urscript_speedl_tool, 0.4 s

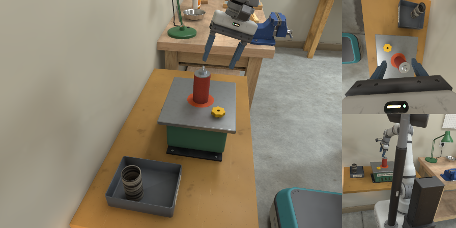R 132 309 632, -28 95 -9, -96 -28 8, 69. Camera 632, -1 62 78, 100 1 0

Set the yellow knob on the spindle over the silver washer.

speedl(in_tool([0.054, -0.044, 0.093, 0.60, -0.05, -1.12]), a=5)
rq_move(94)
